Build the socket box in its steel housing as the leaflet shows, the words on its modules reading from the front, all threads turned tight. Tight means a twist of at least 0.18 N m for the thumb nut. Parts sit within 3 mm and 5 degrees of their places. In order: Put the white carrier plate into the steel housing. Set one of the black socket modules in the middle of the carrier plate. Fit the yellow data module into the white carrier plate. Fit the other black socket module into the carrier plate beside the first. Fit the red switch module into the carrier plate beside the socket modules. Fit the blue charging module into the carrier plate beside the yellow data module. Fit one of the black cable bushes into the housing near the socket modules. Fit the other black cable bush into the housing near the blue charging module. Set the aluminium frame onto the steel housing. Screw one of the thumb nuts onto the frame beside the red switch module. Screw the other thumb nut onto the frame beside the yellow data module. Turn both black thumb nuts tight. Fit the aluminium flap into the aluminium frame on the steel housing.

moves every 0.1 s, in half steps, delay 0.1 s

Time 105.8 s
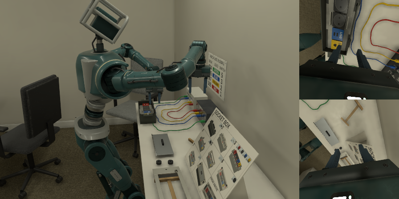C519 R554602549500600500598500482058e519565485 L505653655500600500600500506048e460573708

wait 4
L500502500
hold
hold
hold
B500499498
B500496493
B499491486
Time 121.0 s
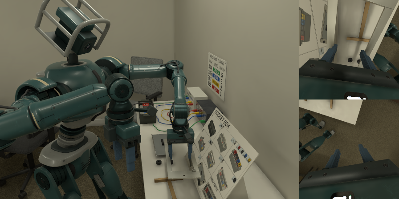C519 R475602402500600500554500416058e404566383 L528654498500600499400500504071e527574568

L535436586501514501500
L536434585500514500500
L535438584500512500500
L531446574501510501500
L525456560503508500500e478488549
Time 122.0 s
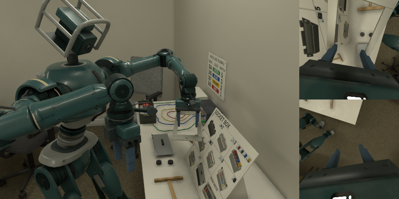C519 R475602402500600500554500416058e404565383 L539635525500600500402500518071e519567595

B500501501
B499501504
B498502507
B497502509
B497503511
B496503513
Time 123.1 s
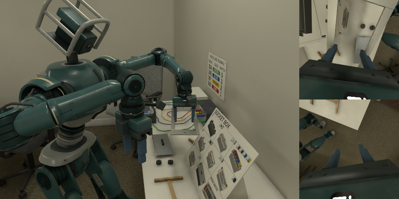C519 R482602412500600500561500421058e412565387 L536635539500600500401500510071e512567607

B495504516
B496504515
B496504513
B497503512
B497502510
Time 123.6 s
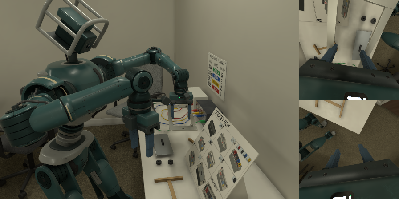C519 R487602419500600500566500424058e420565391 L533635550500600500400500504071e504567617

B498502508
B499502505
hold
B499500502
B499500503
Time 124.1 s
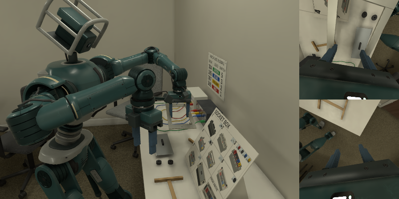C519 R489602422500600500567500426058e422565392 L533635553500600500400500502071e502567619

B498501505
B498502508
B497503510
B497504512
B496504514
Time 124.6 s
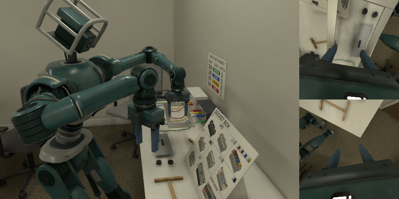C519 R491602426500600500569500428058e425565394 L531635558500600500400500499071e498567624

B496504515
B495504516
B495504517
B495504517
B495504516
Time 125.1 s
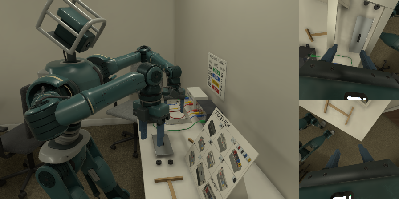C519 R495602433500600500573500432058e430565397 L527635567500600500400500494071e491567630

B496504515
B496504514
B497503513
B497503511
B498502508
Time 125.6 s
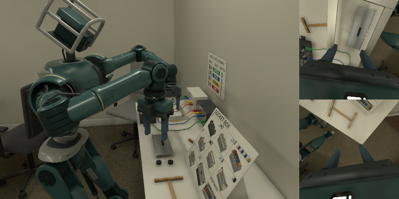C519 R498602441500600500577500436058e436565401 L523635576500600500401500488071e484567637

B498501506
hold
B499501501
B499501502
B499501505
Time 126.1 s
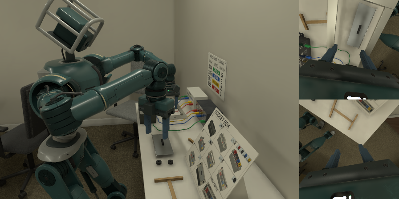C519 R499602443500600500578500437058e437565403 L522635579500600500401500487071e481567640

B498502507
B498503509
B497503512
B496503514
B495504515
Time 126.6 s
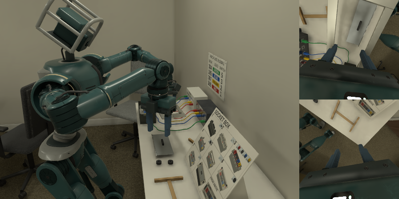C519 R501602448500600500580500440058e441565406 L518635585500600500402500483071e475567644

B495504516
B496504516
B496504517
B495504517
B495504515
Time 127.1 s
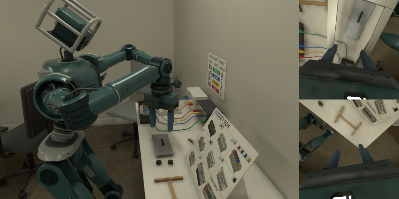C519 R504602457500600500584500445058e447565411 L513635595500600500403500477071e466567651

B496504514
B497504513
B497503511
B497502509
B498501506
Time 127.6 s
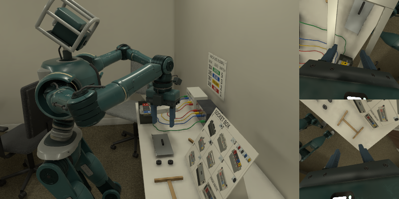C519 R505602464500600500586500449058e451565415 L508635602500600500404500472071e458567656

B499501504
hold
B499501503
B498502506
B497503511
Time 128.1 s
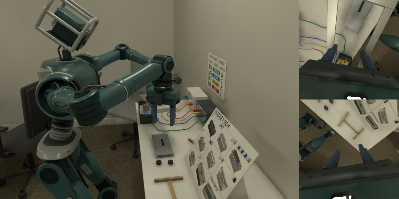C519 R506602466500600500587500451058e452565416 L506635604500600500404500471071e456567657

B496503514
B496504515
B496504514
B496503513
B497502510
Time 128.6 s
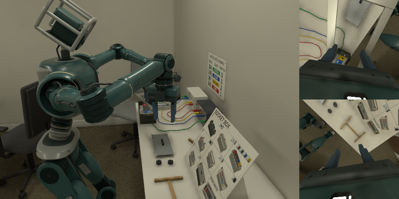C519 R507602473500600500589500455058e456565420 L501635611500600500406500466071e449567661

B499502506
hold
hold
hold
hold
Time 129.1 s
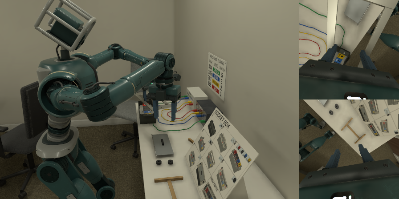C519 R508602475500600500590500456058e457565423 L499635613500600500406500465071e446567663

hold
L500500500
L500500500
L497512523500504500500
L493526552500510500500
L490540575500514500500
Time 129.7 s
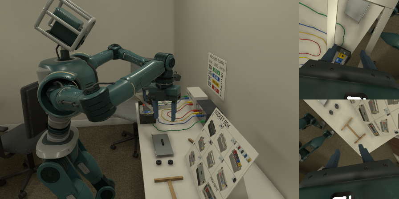C519 R508602475500600500590500456058e457565422 L499638618500600500405500468071e443569665

L491546588500518500500
L490548592500518500500
L488548593500518500500
L488548593500518500500
L488548590500518500500e465514513
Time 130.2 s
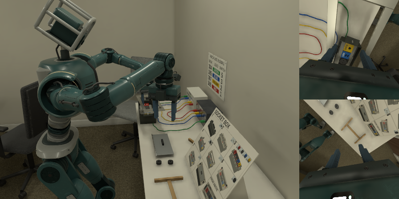C519 R508602475500600500590500456058e457565422 L496650641500600500401500483071e432575671

L490546578500516500500e479508507
L493542558500512500500
L496528533501506499500
L499510513
hold
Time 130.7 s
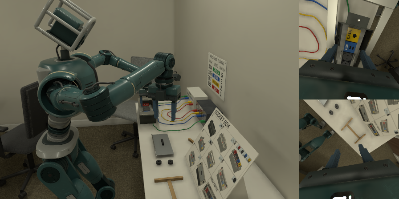C519 R508602475500600500590500456058e457565422 L493660657500600500400500494071e426578673

hold
hold
hold
hold
L500500500
hold
hold
hold
hold
L500498500
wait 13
L496500533
L490502564500500503500
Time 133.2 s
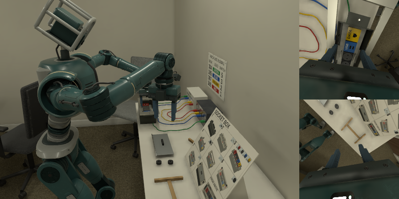C519 R508602475500600500590500456058e457565422 L493660656500600500400500494071e426578673

L487508569
L491516557
L496522533
L500524511
L501514501
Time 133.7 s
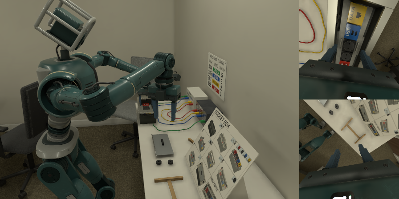C519 R508602475500600500590500456058e457565422 L491664671499600500400499494071e423579674

hold
hold
hold
L501510499
L501520499
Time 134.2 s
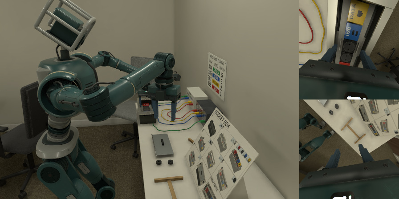C519 R508602475500600500590500456058e457565422 L491666671499600500400499494071e424580674

L500516500
hold
hold
L500504500500500500490
L500504500500500500490
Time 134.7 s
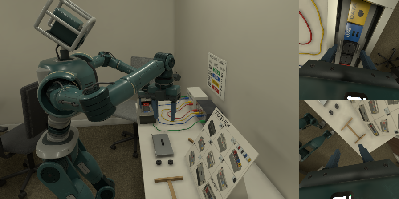C519 R508602475500600500590500456058e457565422 L491668671499600500400499493065e425580673

L500502500500500500491
hold
hold
hold
hold
hold
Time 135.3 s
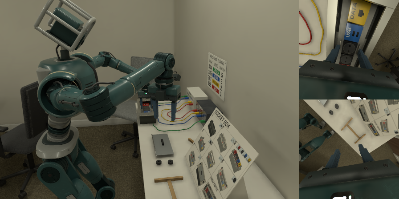C519 R508602475500600500590500456058e457565422 L491668671499600500400499493056e425580673

L500466497
L500434486500498500488
L502438453500480500500
L505462419501462501500e510486496
L508482400501452501500e526484492
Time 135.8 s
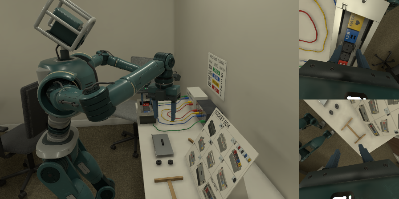C519 R508602475500600500590500456058e457565422 L492657661499600500402499479044e423578674

L509496395499452501500
L508500394499450501500
L508500391500450500500
L506500393500450500500
L508500391500450500500
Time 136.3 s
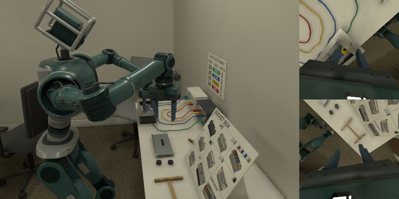C519 R508602475500600500590500456058e457565422 L494656632499600500422499438044e436576670

L509500393499450499500e567492465
L509502393499450499500
L506502393499450501500
L505500394499452501500
L509498393500452500500e567498442
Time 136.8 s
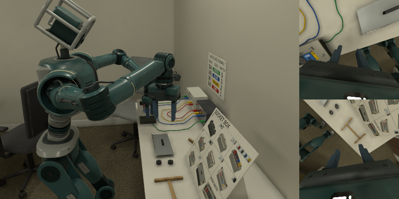C519 R508602475500600500590500456058e457564422 L497656603499600500458499409044e454575658

L509500393500450500500e568496433
L509498393500448500500
L508498394500450500500
L505500394500450500500
L506500395500450500500
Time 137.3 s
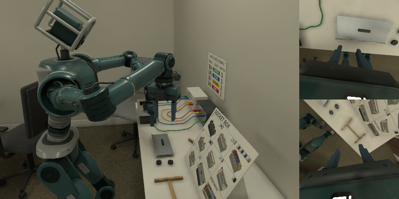C519 R508602475500600500590500456058e457565422 L499656573499600500503500400044e472576638

L509500393500450500500
L508500391500452500500e537508407
L506500393499452499500e530506405
L508500394499450499500e523506404
L508500394500450500500
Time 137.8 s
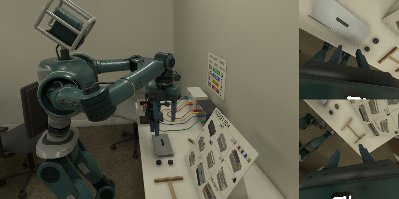C519 R508602475500600500590500456058e457565422 L501656547500600500543500410044e480578617

L506506395500450500500
L505532408499458501500
L505560428500468500500
L504572459499482499500
L502568484499494499500
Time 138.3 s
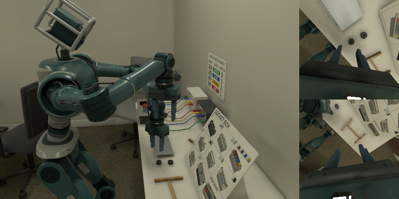C519 R508602475500600500590500456058e457565422 L503667522499600500574501433044e481588589

L501542499
L501514501
hold
hold
hold
hold
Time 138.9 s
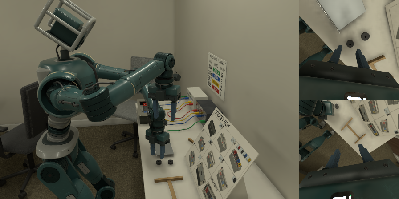C519 R508602475500600500590500456058e457565422 L504672522500600500575500433044e480591588

hold
L501498501
hold
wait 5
L504524501500498500500
L507546504
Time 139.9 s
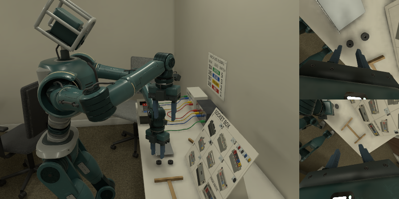C519 R508602475500600500590500456058e457565422 L504672522500600500575500433044e481591588

L506552503
L503542500
L499524499
hold
hold
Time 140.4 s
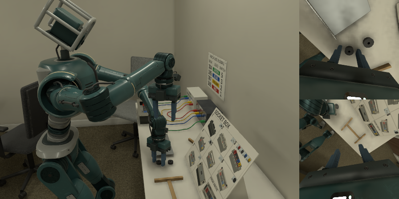C519 R508602475500600500590500456058e457565422 L505683523500600500575500434044e479597586

L501500501500500500493
hold
L500500500500500500493
hold
L500500500500500500493
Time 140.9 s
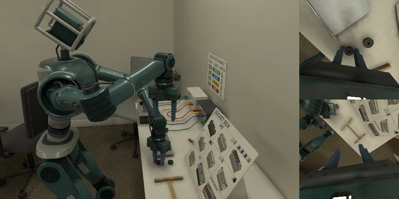C519 R508602475500600500590500456058e457565422 L505683523500600500575500434032e479597586

hold
L500500500500500500493
hold
L500500500500500500493
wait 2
L500466500
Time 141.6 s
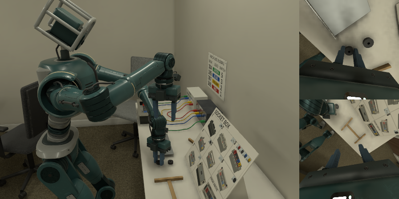C519 R508602475500600500590500456058e457565422 L505683523500600500575500434026e479597586

L500430500
L499408501
L499400501
L500398506
L500396508
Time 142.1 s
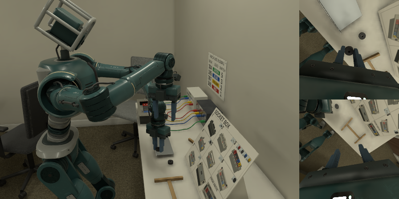C519 R508602475500600500590500456058e457565422 L505662523500600500575500434026e481587590

L500398514
R500504503500498500486 L498398521
R504528518500484500500 L498402530
R508556537500470500500 L498404538
R511574548500462500500 L498410549
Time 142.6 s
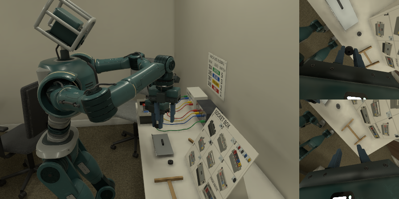C519 R509608479500600500594500467044e460567424 L504631530500600499575500434026e481568601

R511582554500456500500 L497416559
R511586557499454499500 L497424568503492500500
R512586555499454499500 L495432575503484500500
R512588555500454500500e537528534 L494440585500478500500
R512584555501454499500e537524540 L495452592499478501500
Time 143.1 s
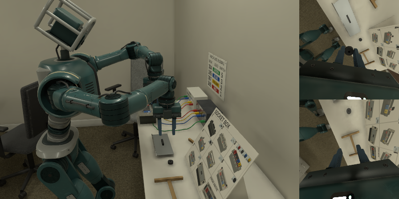C519 R512632494499600500600501509044e470575432 L503611549501600500582499442026e476557619

R514586557501454499500 L495462598501478501500e463480582
R512586555500454500500 L494470599501478501500e459484580
R512586555500454500500 L494478602501478501500e456492580
R512586555500456500500 L495486603501480501500
R512586555500454500500 L497492605500482500500
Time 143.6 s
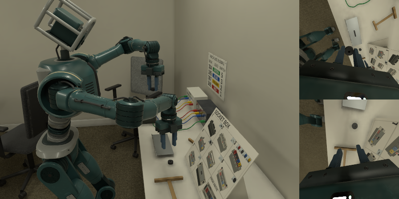C519 R515653508499600500588501547044e478582443 L501603574500600500591500458026e467555637

R511582554501454499500 L495496603500482500500
R510574547501460499500 L494498605501482499500
R508556537500470497500 L494500605503482500500
R504530521499484499500 L492500603501484501500
R501510507 L494500602500484500500
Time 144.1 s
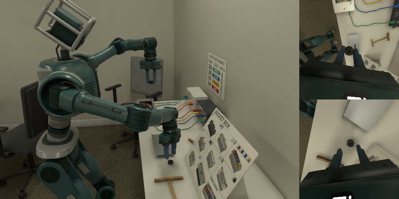C519 R517672521500600499566500575044e484593458 L499603605500600500597500476026e449560659

L494500588500486500500
L497500568501488501500
L500500537
L500500511
L500500500
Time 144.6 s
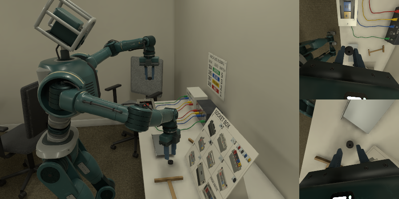C519 R517673521500600499566501575044e484593458 L498603620500600500599500484026e441563665

hold
L500500500
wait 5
R500520503
R501542504503498500500
R503548503
